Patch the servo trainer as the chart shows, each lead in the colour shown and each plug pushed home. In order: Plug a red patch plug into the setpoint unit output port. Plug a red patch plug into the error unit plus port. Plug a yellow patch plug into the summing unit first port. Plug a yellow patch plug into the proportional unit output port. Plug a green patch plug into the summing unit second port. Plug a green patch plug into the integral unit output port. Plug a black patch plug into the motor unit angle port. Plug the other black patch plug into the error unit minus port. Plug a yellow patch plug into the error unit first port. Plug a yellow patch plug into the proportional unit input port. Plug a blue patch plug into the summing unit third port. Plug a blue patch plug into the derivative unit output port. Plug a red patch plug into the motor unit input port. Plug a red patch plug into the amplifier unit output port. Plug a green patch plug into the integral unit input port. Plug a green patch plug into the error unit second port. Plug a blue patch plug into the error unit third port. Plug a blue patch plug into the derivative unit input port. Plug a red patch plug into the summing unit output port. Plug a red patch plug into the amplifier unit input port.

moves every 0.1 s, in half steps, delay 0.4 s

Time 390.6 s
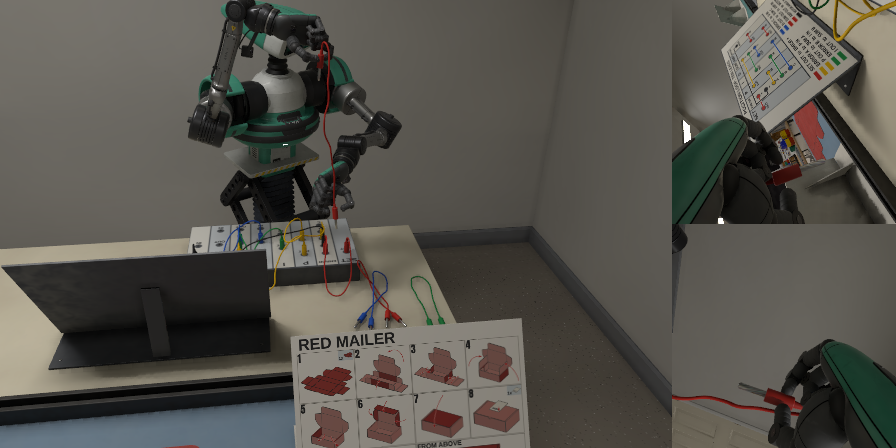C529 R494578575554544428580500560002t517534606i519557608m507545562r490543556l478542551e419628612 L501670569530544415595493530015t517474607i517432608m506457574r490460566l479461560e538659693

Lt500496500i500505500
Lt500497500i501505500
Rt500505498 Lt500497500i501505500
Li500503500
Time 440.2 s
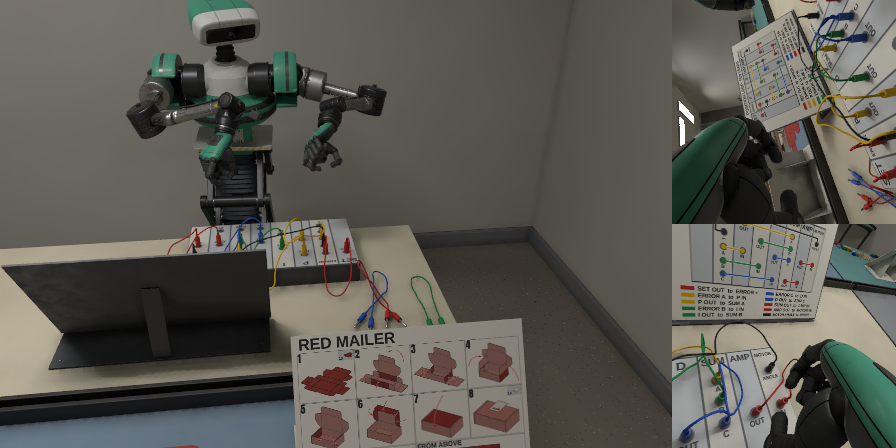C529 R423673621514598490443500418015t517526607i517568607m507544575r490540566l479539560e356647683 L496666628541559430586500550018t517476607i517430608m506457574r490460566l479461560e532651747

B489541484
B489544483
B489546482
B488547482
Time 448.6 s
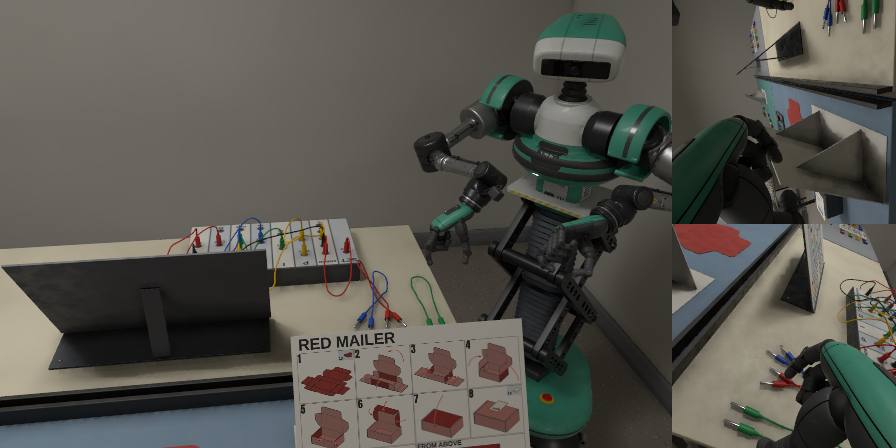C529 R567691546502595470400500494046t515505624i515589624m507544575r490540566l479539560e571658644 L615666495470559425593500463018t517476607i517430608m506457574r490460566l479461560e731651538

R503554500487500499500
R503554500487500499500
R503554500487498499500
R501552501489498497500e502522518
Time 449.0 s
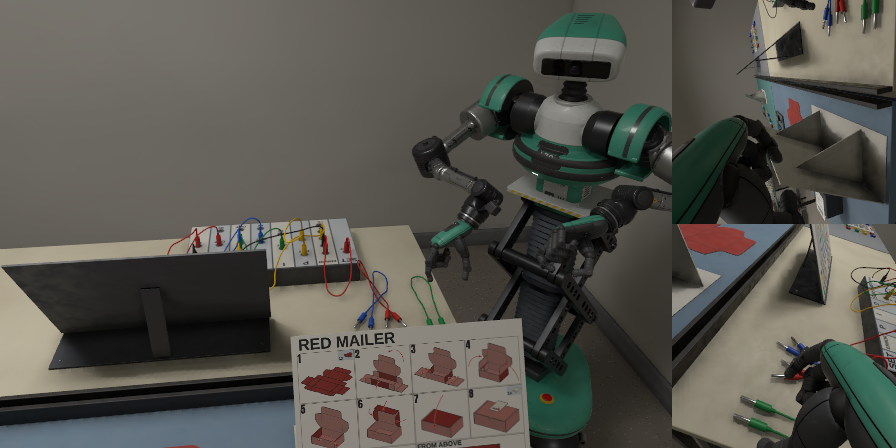C529 R568702546503592462400500492047t515504623i515589624m507544575r490540566l479539560e571664648 L615666495470559425593500463018t517476607i517430608m506457574r490460566l479461560e731651538

R501542501490500499500e500516514
R500530500493500499500
R500516500
R500504500
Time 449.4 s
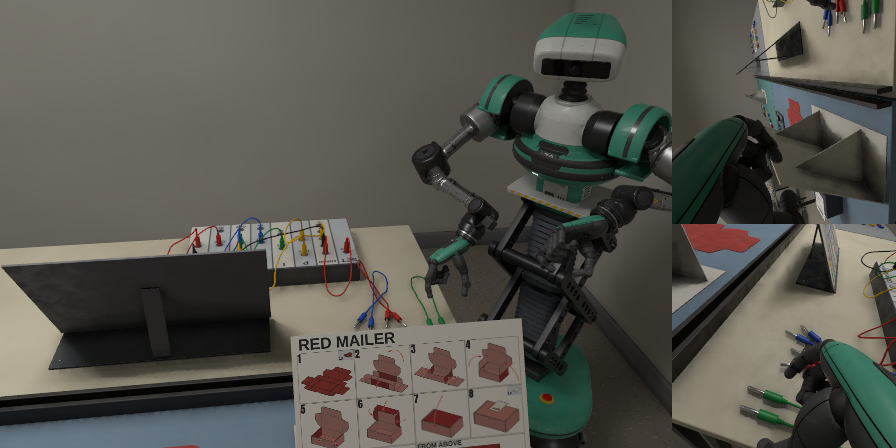C529 R568714545504589454400500491047t515504623i515589624m507544575r490540566l479539560e572671652 L615666495470559425593500463018t517476607i517430608m506457574r490460566l479461560e731651538

R500498500499500501500
hold
hold
R504506498505500494500
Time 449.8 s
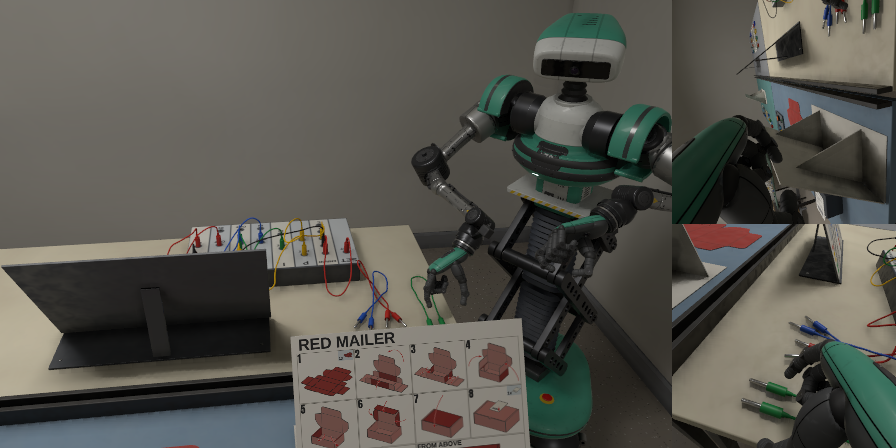C529 R568719545505587450400501491047t515504623i515589624m507544575r490540566l479539560e572674655 L615666495470559425593500463018t517476607i517430608m506457574r490460566l479461560e731651538

R510516495511500488500
R518522492515500484500
R520526491516498483500
R514524494510498487500
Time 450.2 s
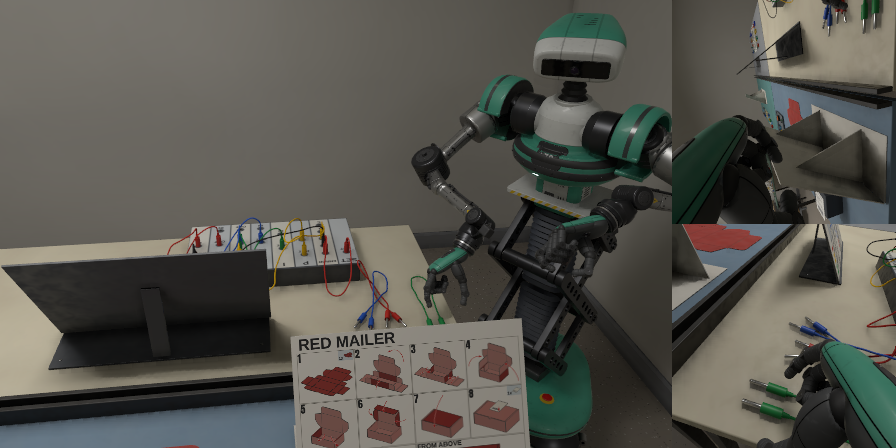C529 R569720545506587451400502491047t515504623i515589624m507544575r490540566l479539560e573674654 L615666495470559425593500463018t517476607i517430608m506457574r490460566l479461560e731651538

R504522498
R499520501501500499500
R497516500
R493510499
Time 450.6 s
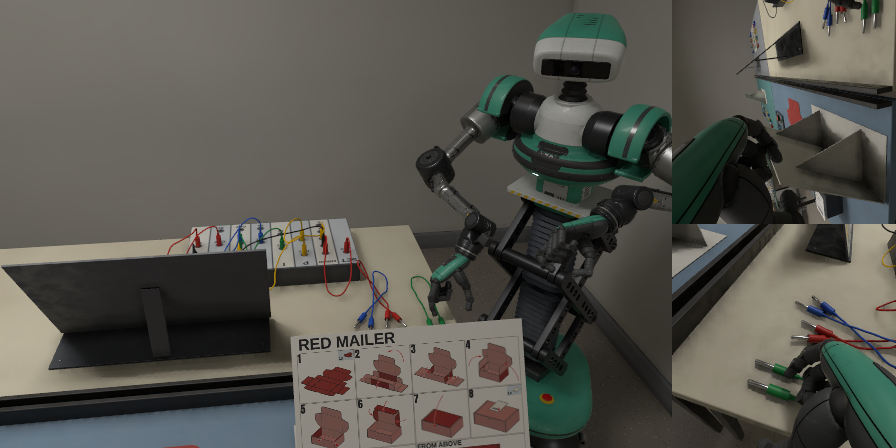C529 R572724544515590460401513491047t515504623i515589624m507544575r490540566l479539560e575674650 L615666495470559425593500463018t517476607i517430608m506457574r490460566l479461560e731651538

R486506500
R479502499
R476500499
R477500498
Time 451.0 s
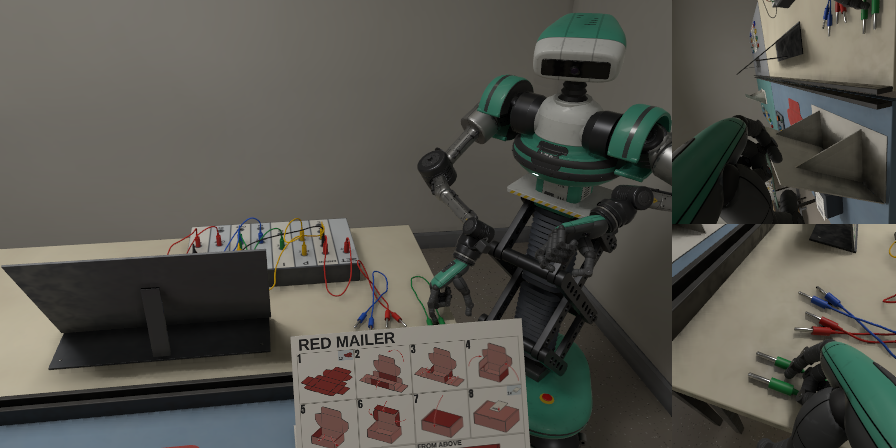C529 R572728544516590460401514491047t515504623i515589624m507544575r490540566l479539560e576675650 L615666495470559425593500463018t517476607i517430608m506457574r490460566l479461560e731651538

R479498499e493490499
R482494499
R484488499
R494480500
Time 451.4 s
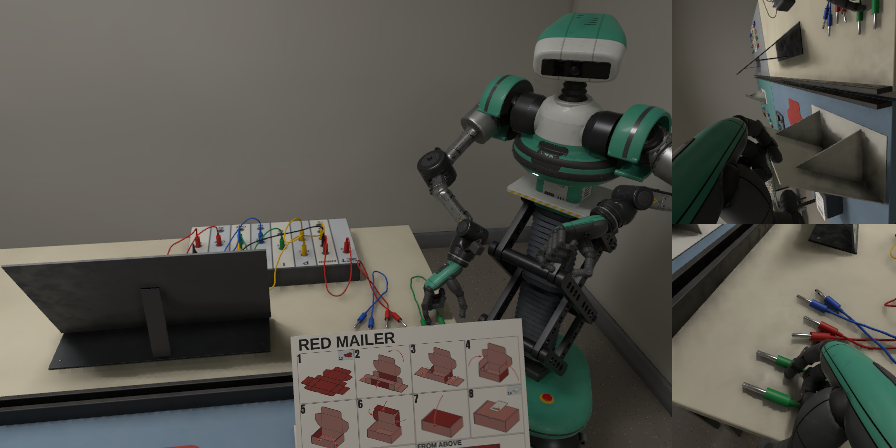C529 R568729544516590461401514491047t515504623i515589624m507544575r490540566l479539560e576675650 L615666495470559425593500463018t517476607i517430608m506457574r490460566l479461560e731651538

R501474501
R504476501
R503480500
hold
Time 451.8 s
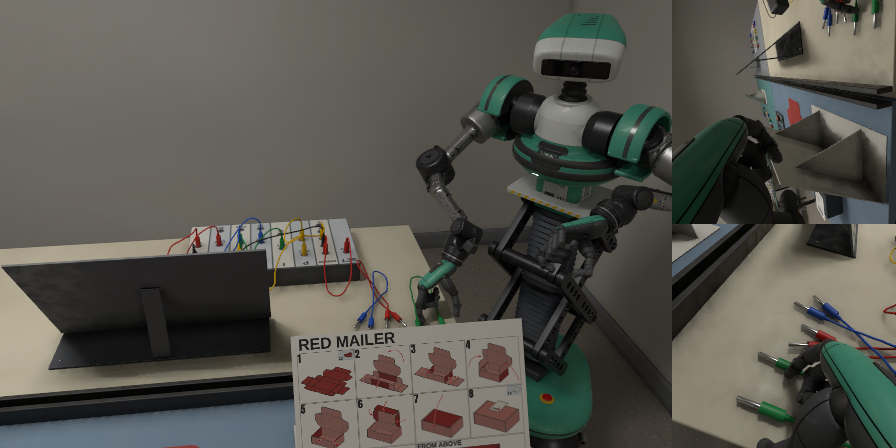C529 R564727543516590460401514491047t515504623i515589624m507544575r490540566l479539560e575673650 L615666495470559425593500463018t517476607i517430608m506457574r490460566l479461560e731651538

R500496500
hold
hold
R503498500499500501500t500504496i500495492
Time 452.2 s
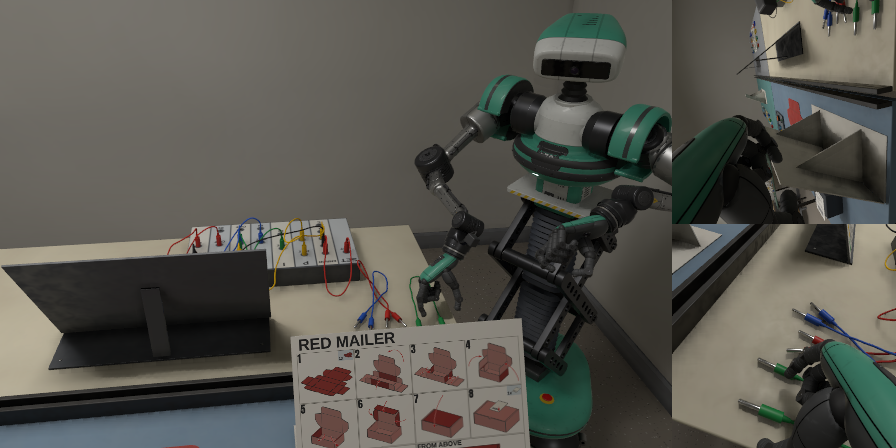C529 R565723543516590460401514491047t515504623i515589624m507544575r490540566l479539560e574672650 L615666495470559425593500463018t517476607i517430608m506457574r490460566l479461560e731651538

R503498500499500504500t501509489i501489484
R503500503500500506500t501511485i501490485
R503500503499500507500t501511488i501491492
R503500503499500507500t501511494i502490498
R501500501499500507500t501510498i501495500
R503500500499500507500t500503499i500495500
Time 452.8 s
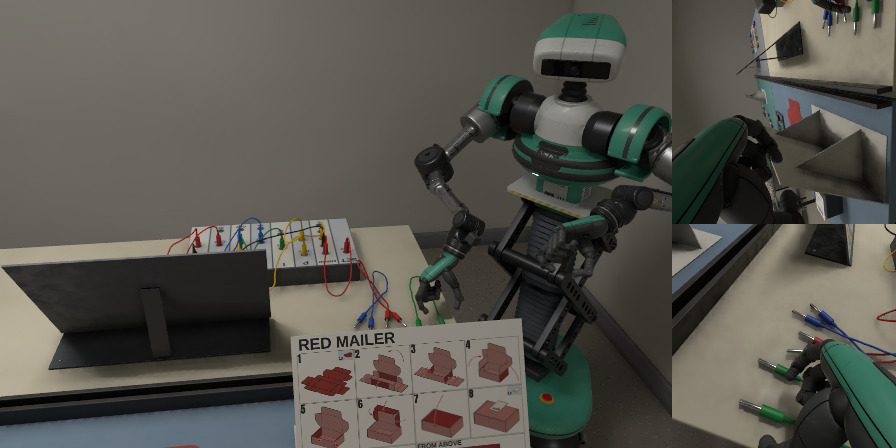C529 R565723543515590460401513491038t515509618i515581616m507544575r490540566l479539560e574672650 L615666495470559425593500463018t517476607i517430608m506457574r490460566l479461560e731651538

R504502501499500507500i500498500
R504500501497500509500t500499500
R503500503497500509500t500502500
R506502505497502506500t500501500i500497499m500500499
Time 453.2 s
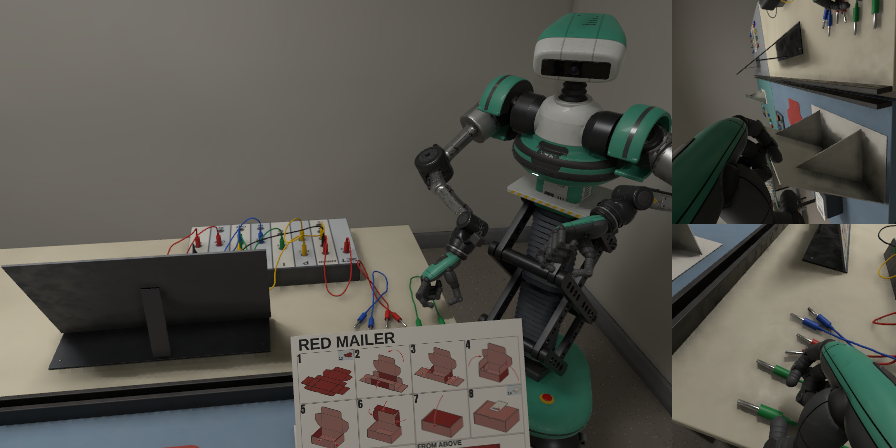C529 R565723544511591459401508491018t517523607i517570608m507544575r490540566l479539560e574673650 L615666495470559425593500463018t517476607i517430608m506457574r490460566l479461560e731651538

R509502505496502502500t500504499i501494498m500500497r500500498l500500498
R513502507494500500500t500501500i500499500m499500500r501500500l501500500
R512502508493500502500i500502501r500500501l500500501
R510504507492500500500m500500502r500500501l500500501
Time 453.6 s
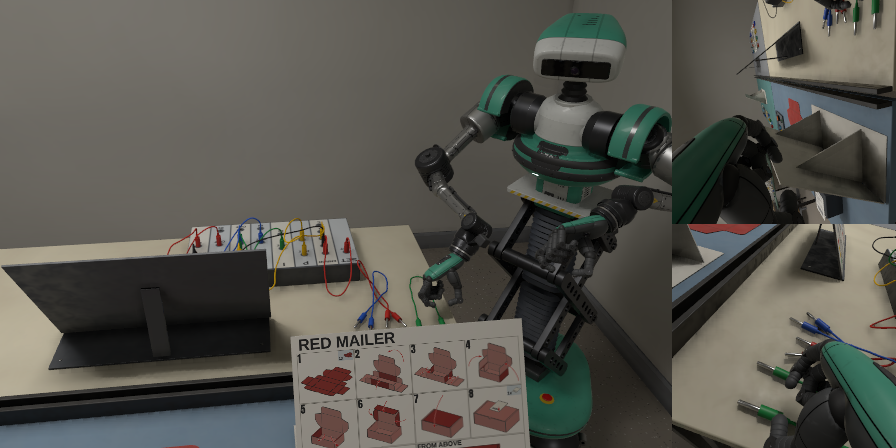C529 R566723544505591458400502491017t517524606i517568608m507544575r490540566l479539560e574673651 L615666495470559425593500463018t517476607i517430608m506457574r490460566l479461560e731651538

R507504504493500499500t501500500
R504502501493500499500
R501500501
hold
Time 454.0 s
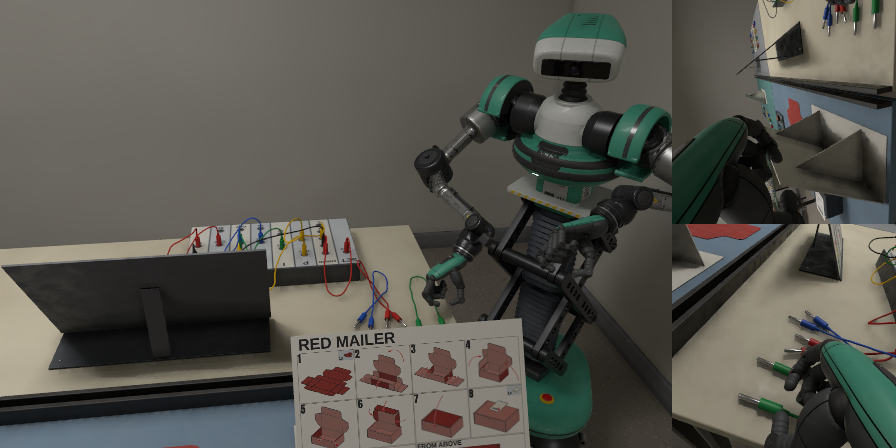C529 R568723545504589454400500492013t517526606i518566607m506543574r490540566l479539559e574675653 L615666495470559425593500463018t517476607i517430608m506457574r490460566l479461560e731651538

hold
R500500500
hold
R500500500
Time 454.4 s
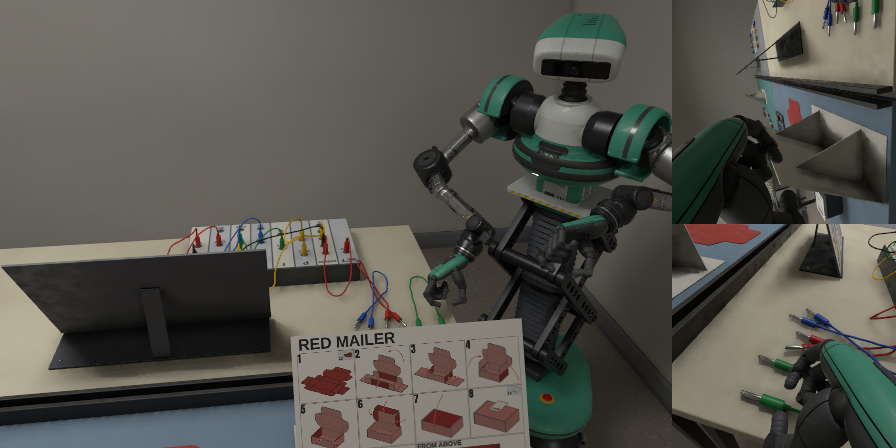C529 R569724546504587450400500491014t517526606i518567608m506544575r490540566l479539560e574676655 L615666495470559425593500463018t517476607i517430608m506457574r490460566l479461560e731651538

R496508496500500497500e498496496
R493518490500500494500e501496493
R490526488500500492500
R488532486501500490500
R493530490
R497522494500500497500
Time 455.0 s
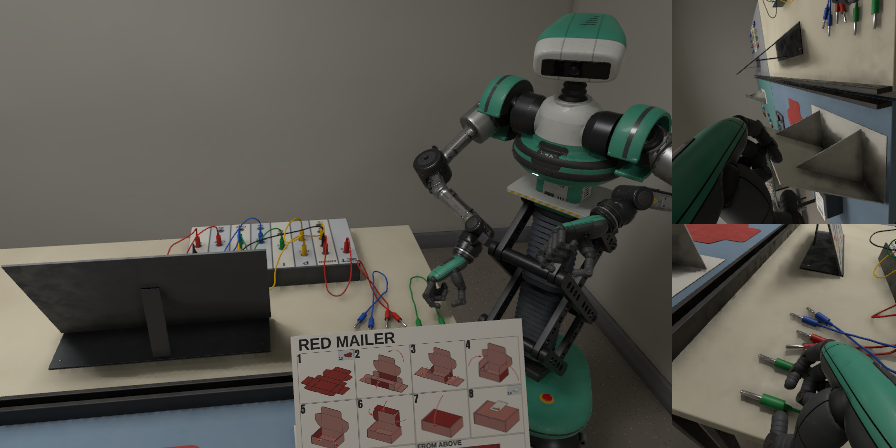C529 R568725545505587450400501492014t517526606i518567608m506544575r490540566l479539560e574676654 L615666495470559425593500463018t517476607i517430608m506457574r490460566l479461560e731651538

R499518499
R500516500
R501514501
R501510501
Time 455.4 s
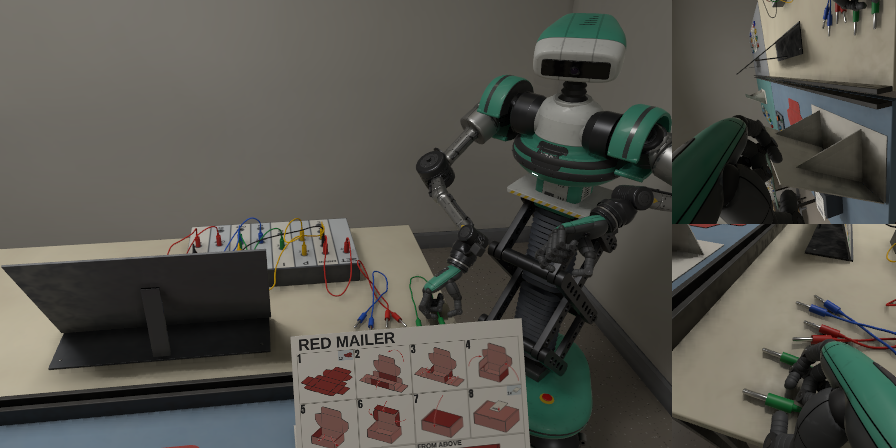C529 R567732543510586451401507492014t517526606i518567608m506544575r490540566l479539560e576677652 L615666495470559425593500463018t517476607i517430608m506457574r490460566l479461560e731651538

hold
R500504500
Ri499501500
hold
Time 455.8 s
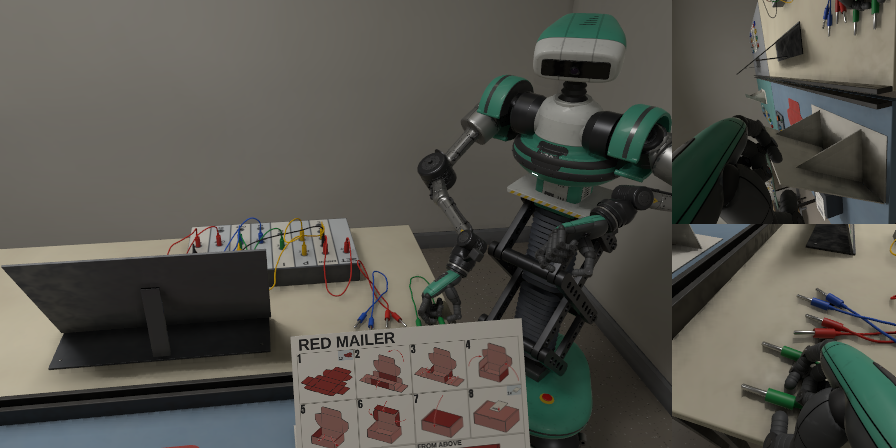C529 R567735542510586451401507492014t517526606i518567608m506544575r490540566l479539560e577678652 L615666495470559425593500463018t517476607i517430608m506457574r490460566l479461560e731651538

Rt500502501i500498501
Rt500505500i500496501
R501506501
R501506501i500496501
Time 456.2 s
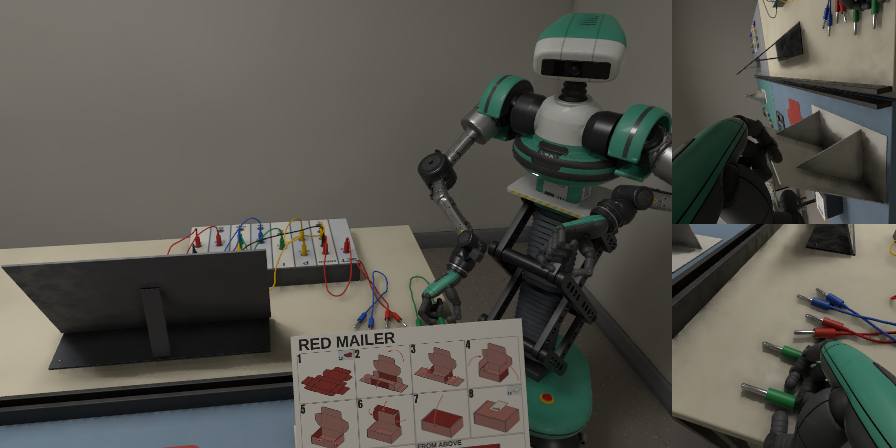C529 R567735542510586450401507491014t517526606i518567607m506544575r490540566l479539560e577678652 L615666495470559425593500463018t517476607i517430608m506457574r490460566l479461560e731651538

Rt500502500i500496501
Ri500496500
Rt500502500i500496500
Rt500503500i500496501
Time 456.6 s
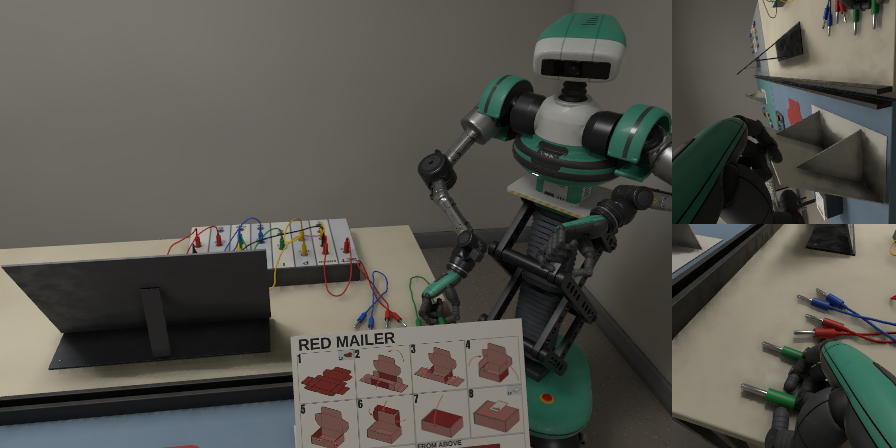C529 R567735542510586450401506492008t518531606i518563607m506543575r490540566l479539560e577678652 L615666495470559425593500463018t517476607i517430608m506457574r490460566l479461560e731651538

Rt500499500i500500501
Rt501507496i501494497m500500498r500500499l500500499
R500504500t502514493i503488493m500500497r500500497l501500497
R500498500t502518490i503484490m500500497
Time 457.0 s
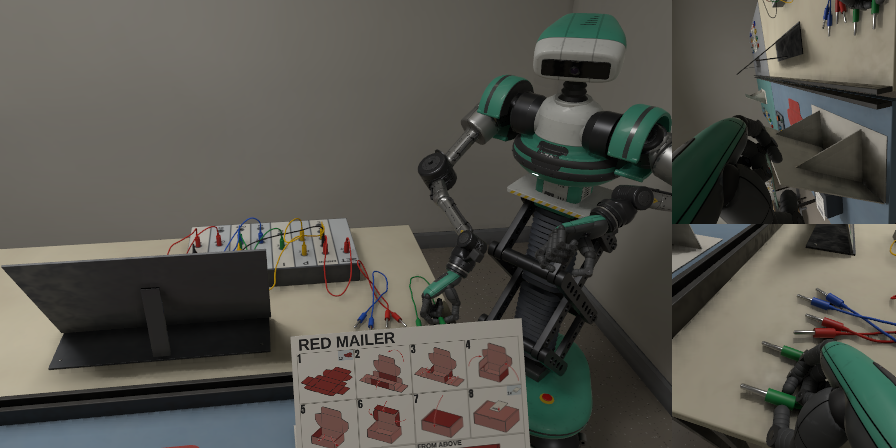C529 R567735542510586450401507492003t517532606i518559607m506543574r490540566l479539560e577678652 L615666495470559425593500463018t517476607i517430608m506457574r490460566l479461560e731651538

R500490500i501485491m500500497r500500497l501501497
R499472501502496504500t503516491i499487492m500500497r500500497l501500497
R499454501507492510500t503511495i500490495m500500497r500500497l500500498
R497436506514484511500t502507497i501493497m500500497r500500497l500500498e474462498
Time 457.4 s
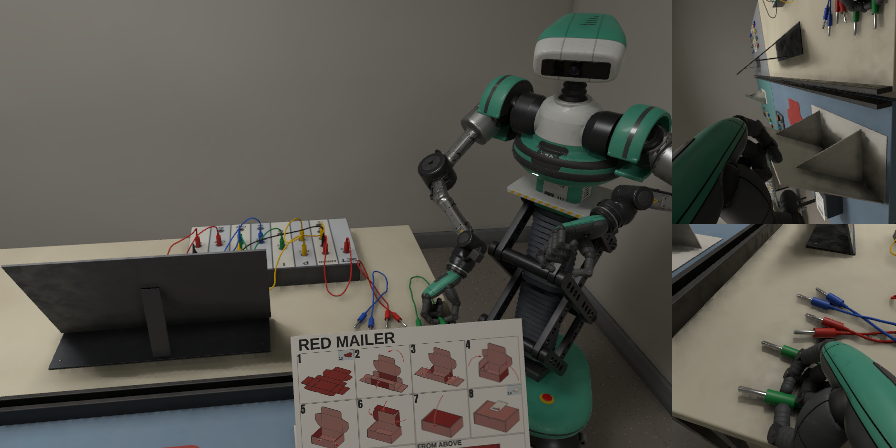C529 R567735542510586451401507491001t518534606i523557607m506544572r490540564l479539558e577678652 L615666495470559425593500463018t517476607i517430608m506457574r490460566l479461560e731651538

R493422510520476511500m500500497r500501497l500500498e467450500
R485412516523474511500t501508496i502492496m500500497l500501498e465446505
R484408520526472508500t501510495i502491495m500500497r500501498l500501498e468446505
R478406526526472508500t502512493i502489493r500501498e469444509
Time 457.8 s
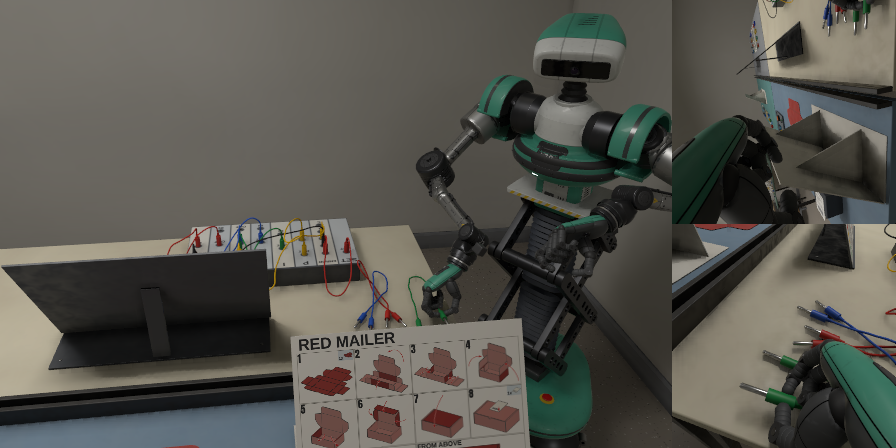C529 R567729543508589454401503488001t517535606i518557607m507544568r490540561l479539554e576677652 L615666495470559425593500463018t517476607i517430608m506457574r490460566l479461560e731651538

R475406529526472508500t502514492i502487492m500501498l500501499e472442512
R473406532526472511500t502515491i502486491r499501499e475442512
R471406536524472512500t503517490i503485490m500501499r499501499l500501499e476444513
R471406536524472512500r500501499e479444513
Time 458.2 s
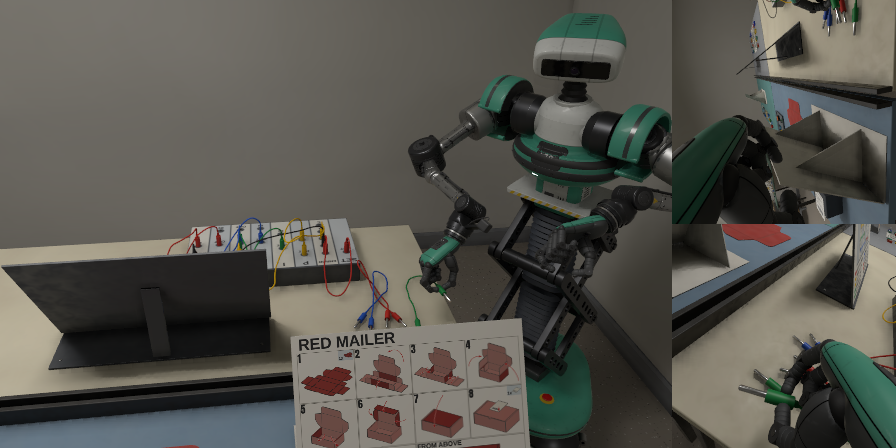C529 R564710547509595472405500469001t517534606i520557607m507544564r490541558l479540552e569666653 L615666495470559425593500463018t517476607i517430608m506457574r490460566l479461560e731651538

R471408533523472513500r500501499e483444512
R474406530522472515500
R477406528520472516500t501512493i502488493
R479406525522472518500t501508496i502492496m500500499r500501499
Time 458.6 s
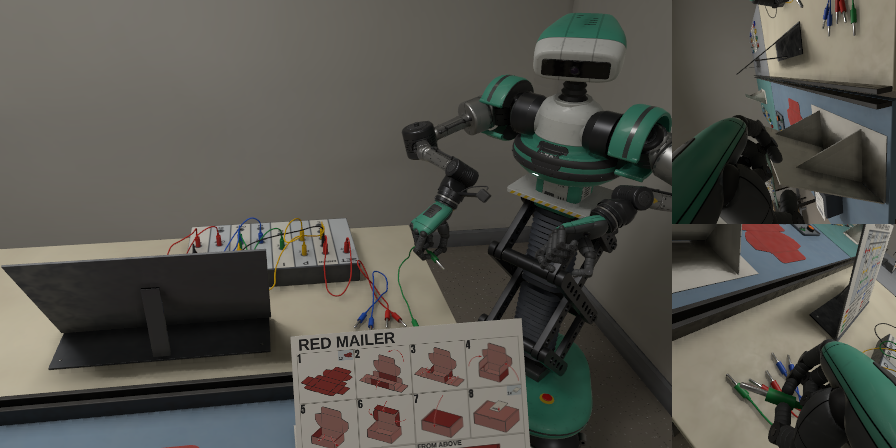C529 R557690555505599490413499450001t517535606i519557607m507545563r490542556l478542551e563654655 L615666495470559425593500463018t517476607i517430608m506457574r490460566l479461560e731651538

R484408520520472519500t501507497i499493497 L499500504
R490412513519472521500r500501500 L489502517500506500500
R493420507518472519500e505448494 L478506537499514501500
R497436503516474521500 L465510560497522503500
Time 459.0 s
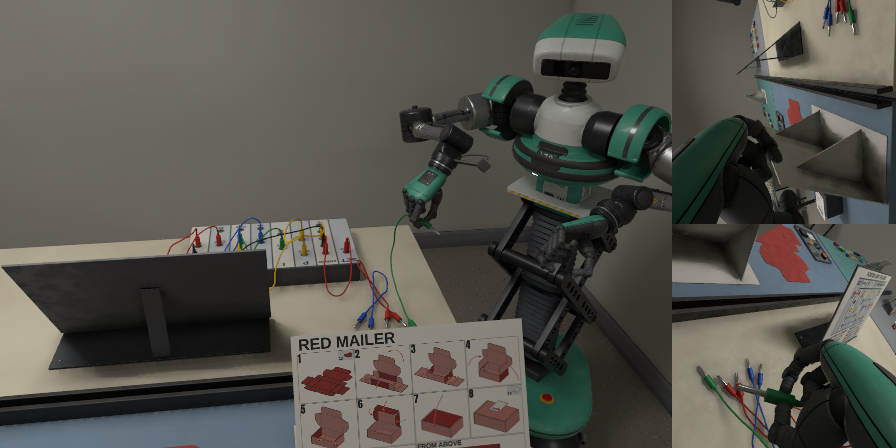C529 R551668562492599508427499432001t516535606i524556607m507545563r490543556l478542550e560640658 L615666495470559425593500463018t517476607i517430608m506457574r490460566l479461560e731651538

R499450501515474522500 L453514579497528503500
R501458501515472522500t502509495i501491495m500500501 L446518586499532504500
R500460500513472524500t502508496i500493496 L444516585497534506500
R501462499511472524500 L444516582497536506500
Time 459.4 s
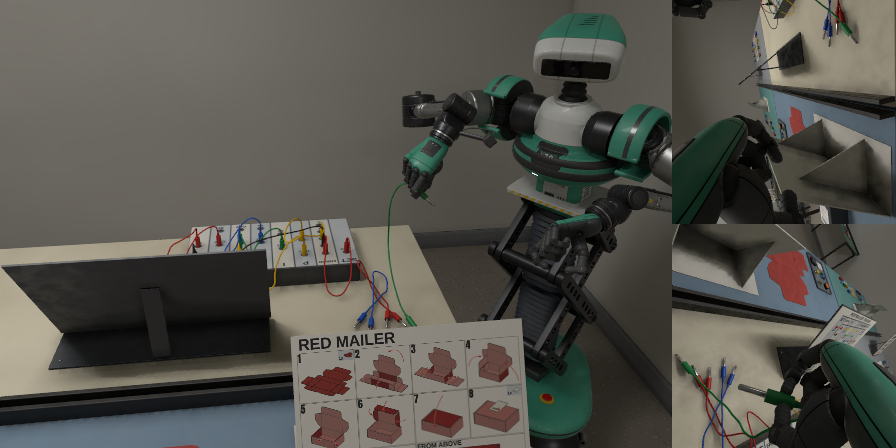C529 R548651564475595517442499418001t517534606i520557608m507545562r490544556l478542550e561630657 L610667502463558427589500455018t517476607i517430608m506457574r490460566l479461560e730653538

R501462499509474525500 L446516581496538504500
R501462501509474525500 L447516577496536504500
R501460501509472525500 L448518575497536506500
R501460501506472525500 L448518569497536506500
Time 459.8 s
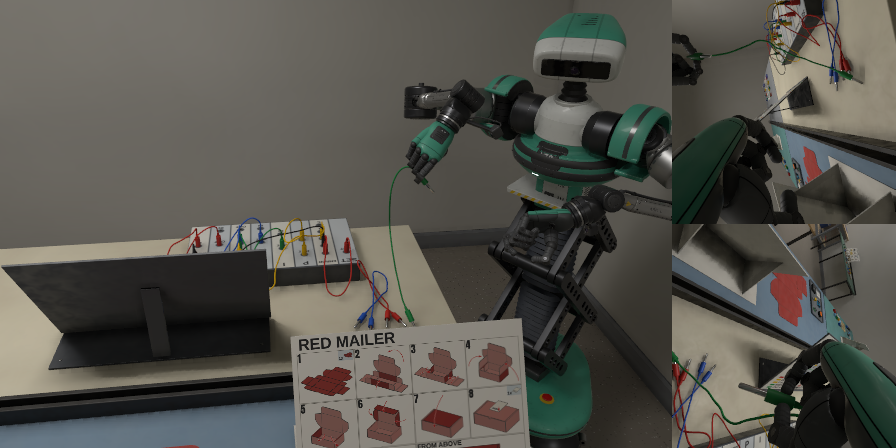C529 R548644564458588519458500409001t518534606i519557607m507545563r490544556l478542550e561626656 L599670518447555436578502437018t517476607i517430608m506457574r490460566l479461560e725657537

R501462501504472525500 L450516565497538506500
R499462501504472525500 L451516561497538506500
R500460500502474527500e495484526 L452516557496536504500
R501446501499474527500 L452518551496536504500
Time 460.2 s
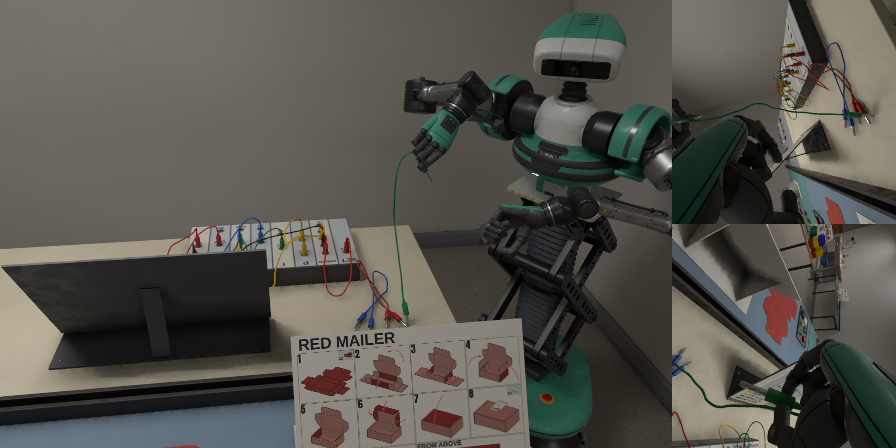C529 R547635564439578514477500403002t518534606i518557607m507545563r490544556l478542550e561622658 L587674535430552451558502419018t517476607i517430608m506457574r490460566l479461560e716663537

R501432501499472527500 L453518547497536506500
R500418503499472527500 L456516541497536506500
R501414501498474526500i502492496 L459516538497536503500
R501426501498478520500t501510495i502491495 L467512529497530503500
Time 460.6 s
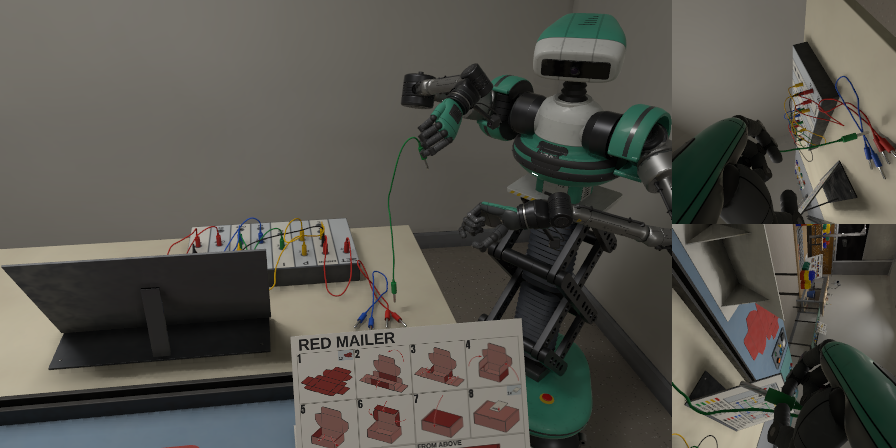C529 R547626564423564502497499400002t518534606i518557607m507545563r490544556l478542550e560619662 L576678548417548471534501406018t517476607i517430608m506457574r490460566l479461560e705669538

R500448500498484514500t501509496i502492496 L475508521497520503500
R500472500497492509500t501510495i501491495 L488504510499510501500
Rt501507496i501493496
hold
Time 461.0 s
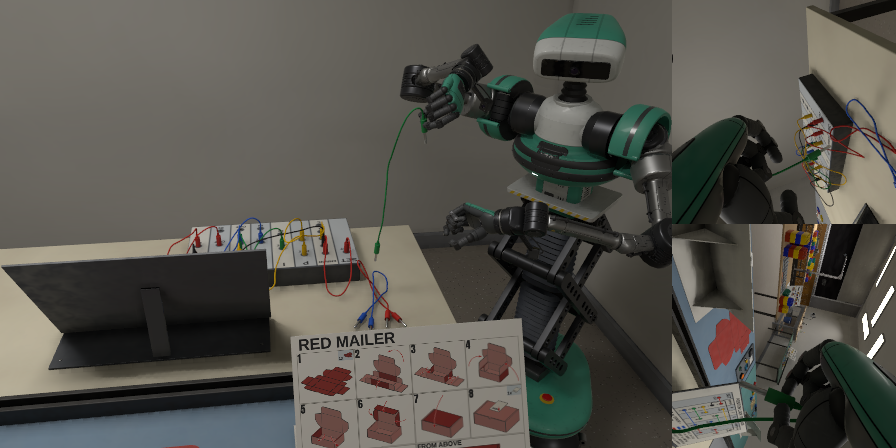C529 R547608563414548485517500401001t518534606i519557608m507545563r490544556l478542550e560615667 L566681557411545493509501400018t517476607i517430608m506457574r490460566l479461560e692674541

Ri501493496 L501500499500500500500
hold
hold
hold
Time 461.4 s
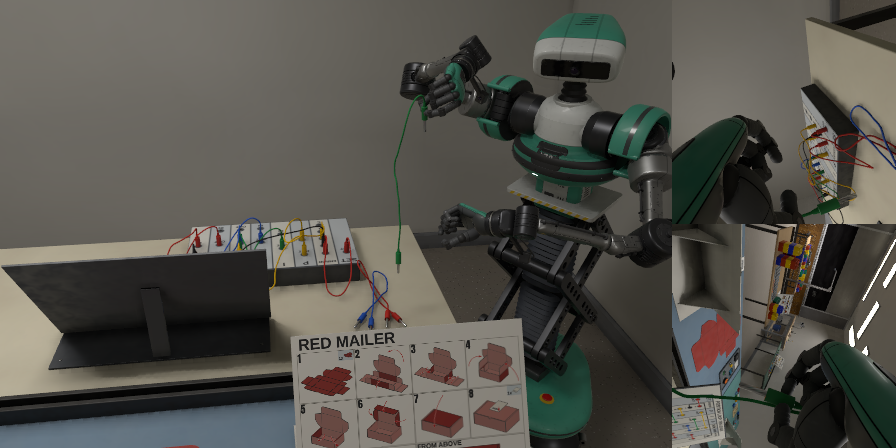C529 R546603563412544480522500402002t518534606i519557607m507545563r490544556l478542550e560614668 L564682559410544498502500400018t517476607i517430608m506457574r490460566l479461560e686675543

hold
L501498501
hold
hold
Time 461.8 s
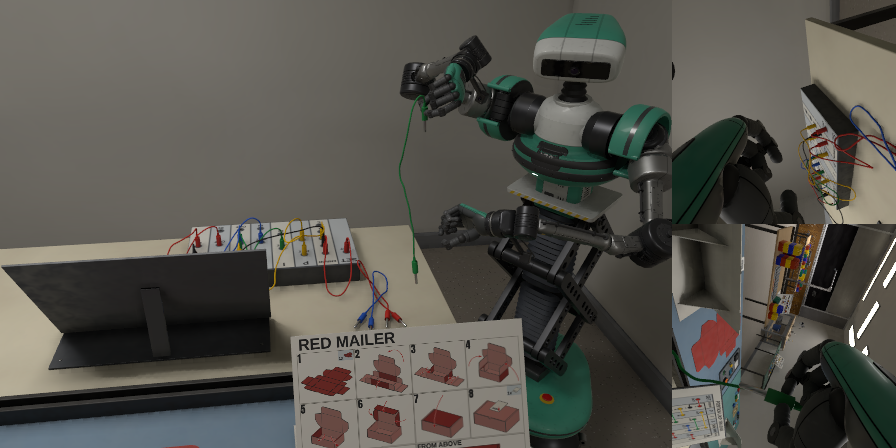C529 R546603563412544480522500402002t518534606i519557607m507545563r490544556l478542550e560614668 L564682559410544498502500400018t517476607i517430608m506457574r490460566l479461560e686675543

hold
hold
hold
hold
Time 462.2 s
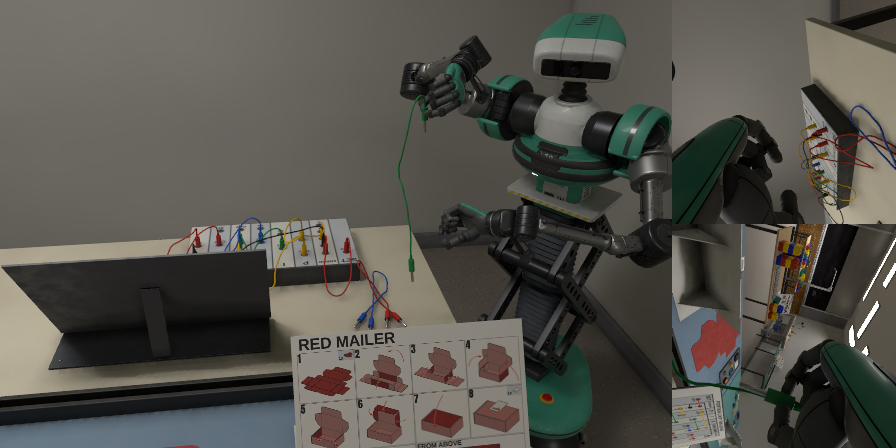C529 R546603563412544480522500402002t518534606i519557607m507545563r490544556l478542550e560614668 L564682559410544498502500400018t517476607i517430608m506457574r490460566l479461560e686675543

hold
hold
hold
hold
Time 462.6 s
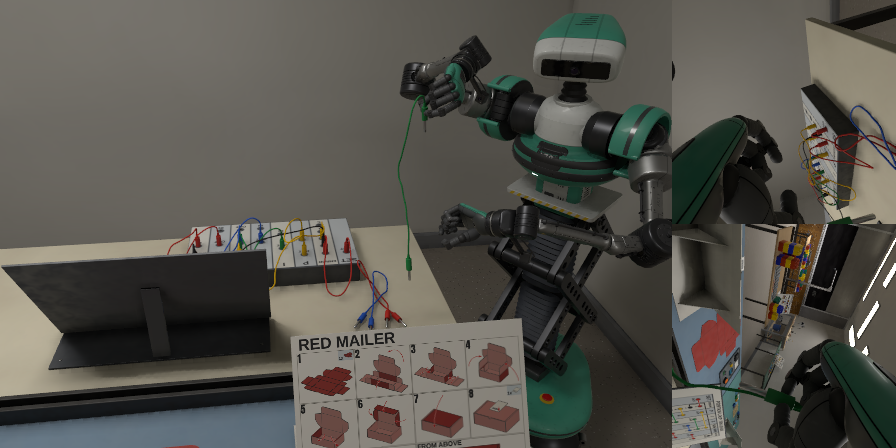C529 R546603563412544480522500402002t518534606i519557607m507545563r490544556l478542550e560614668 L564682559410544498502500400018t517476607i517430608m506457574r490460566l479461560e686675543

hold
hold
hold
hold
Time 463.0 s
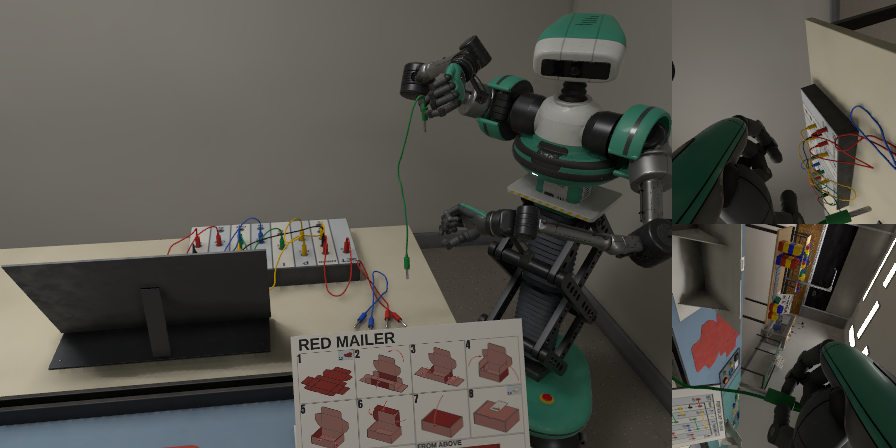C529 R546603563412544480522500402002t518534606i519557607m507545563r490544556l478542550e560614668 L564682559410544498502500400018t517476607i517430608m506457574r490460566l479461560e686675543

hold
hold
hold
hold
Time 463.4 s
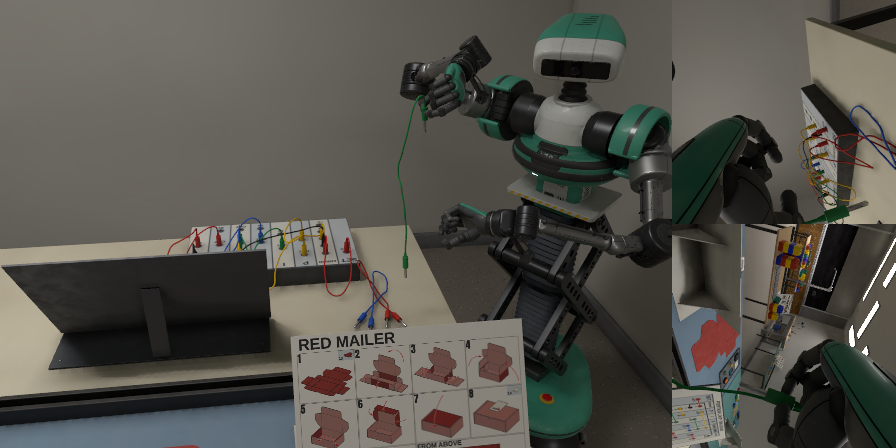C529 R546603563412544480522500402002t518534606i519557607m507545563r490544556l478542550e560614668 L564682559410544498502500400018t517476607i517430608m506457574r490460566l479461560e686675543

hold
hold
hold
hold
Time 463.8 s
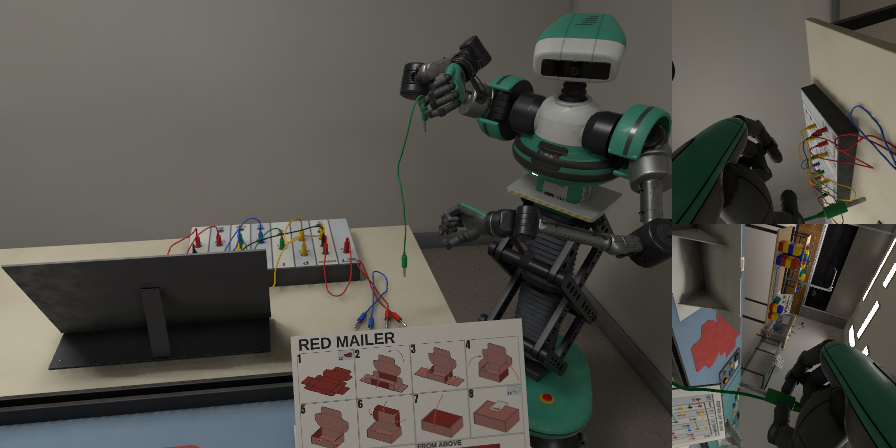C529 R546603563412544480522500402002t518534606i519557607m507545563r490544556l478542550e560614668 L564682559410544498502500400018t517476607i517430608m506457574r490460566l479461560e686675543

hold
hold
hold
hold
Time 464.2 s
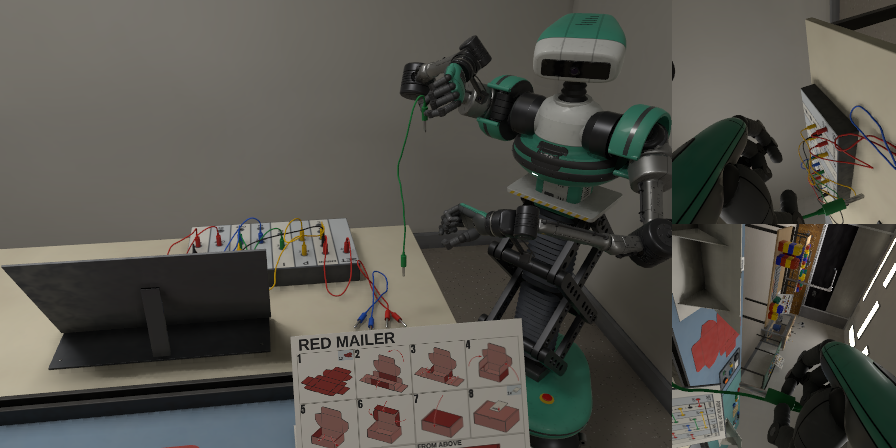C529 R546603563412544480522500402002t518534606i519557607m507545563r490544556l478542550e560614668 L564682559410544498502500400018t517476607i517430608m506457574r490460566l479461560e686675543

hold
hold
hold
hold
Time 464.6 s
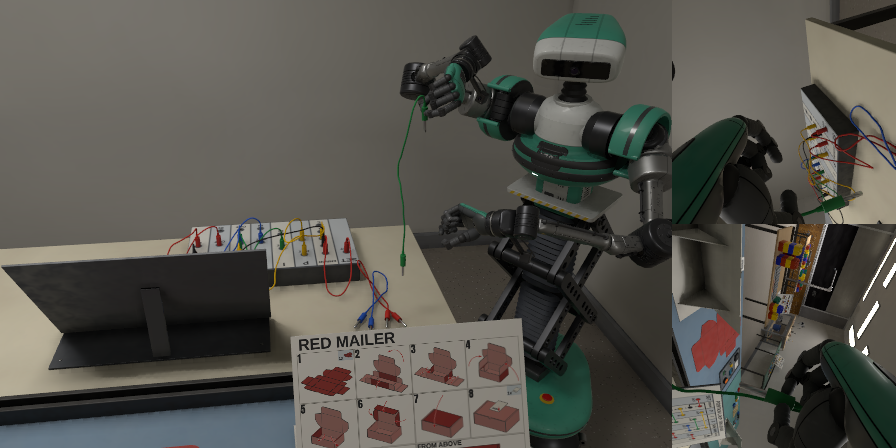C529 R546603563412544480522500402002t518534606i519557607m507545563r490544556l478542550e560614668 L564682559410544498502500400018t517476607i517430608m506457574r490460566l479461560e686675543

hold
hold
hold
hold
